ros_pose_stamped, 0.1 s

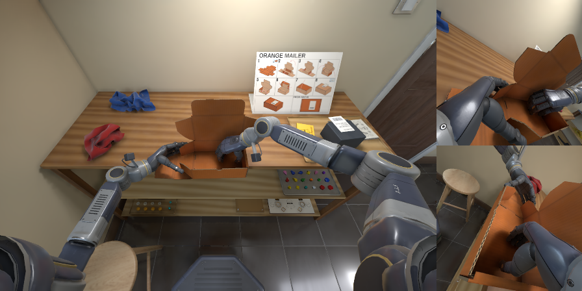R 517 -46 818, 4 0 -100, 15 99 1, 45, tips 15 16 125, 21 77 125, 4 76 125, -12 77 122, -28 80 109. L 509 139 856, 3 -97 -24, -100 -3 -1, 96, tips 15 22 118, 21 -109 123, 4 -110 123, -13 -111 119, -28 -106 101. Base. Head 0 50. Camera 104 0 1412, 64 0 -77, 0 -100 0
right_pose: {position: {x: 0.5171, y: -0.0461, z: 0.8177}, orientation: {x: 0.076, y: 0.997, z: 0.001, w: 0.021}}
right_gripper: {position: 0.0454}
right_thumb: {thumb_x: 0.0147, thumb_y: 0.0162, thumb_z: 0.1245}
right_index: {index_x: 0.0211, index_y: 0.0768, index_z: 0.1254}
right_middle: {middle_x: 0.0039, middle_y: 0.0763, middle_z: 0.1252}
right_ring: {ring_x: -0.0124, ring_y: 0.0771, ring_z: 0.1216}
right_little: {little_x: -0.0277, little_y: 0.0796, little_z: 0.1094}
left_pose: {position: {x: 0.5090, y: 0.1388, z: 0.8559}, orientation: {x: 0.565, y: -0.549, z: 0.444, w: 0.427}}
left_gripper: {position: 0.0960}
left_thumb: {thumb_x: 0.0151, thumb_y: 0.0218, thumb_z: 0.1179}
left_index: {index_x: 0.0213, index_y: -0.1087, index_z: 0.1229}
left_middle: {middle_x: 0.0039, middle_y: -0.1104, middle_z: 0.1233}
left_ring: {ring_x: -0.0126, ring_y: -0.1108, ring_z: 0.1193}
left_little: {little_x: -0.0282, little_y: -0.1057, little_z: 0.1012}
base: {forward: 0.0000, left: 0.0000, turn_left: 0.000}
head: {pan: -0.001, tilt: 0.879}

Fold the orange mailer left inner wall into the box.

right_pose: {position: {x: 0.5162, y: -0.0478, z: 0.7982}, orientation: {x: 0.075, y: 0.997, z: 0.007, w: 0.020}}
right_gripper: {position: 0.0308}
right_thumb: {thumb_x: 0.0167, thumb_y: 0.0217, thumb_z: 0.1247}
right_index: {index_x: 0.0204, index_y: 0.0770, index_z: 0.1251}
right_middle: {middle_x: 0.0039, middle_y: 0.0763, middle_z: 0.1251}
right_ring: {ring_x: -0.0124, ring_y: 0.0772, ring_z: 0.1215}
right_little: {little_x: -0.0274, little_y: 0.0789, little_z: 0.1093}
left_pose: {position: {x: 0.5112, y: 0.1421, z: 0.8557}, orientation: {x: 0.565, y: -0.549, z: 0.443, w: 0.428}}
left_thumb: {thumb_x: 0.0151, thumb_y: 0.0168, thumb_z: 0.1199}
left_index: {index_x: 0.0213, index_y: -0.1077, index_z: 0.1229}
left_middle: {middle_x: 0.0039, middle_y: -0.0984, middle_z: 0.1253}
left_ring: {ring_x: -0.0126, ring_y: -0.0998, ring_z: 0.1213}
left_little: {little_x: -0.0282, little_y: -0.0977, little_z: 0.1062}
base: {forward: -0.0001, left: 0.0001, turn_left: 0.000}
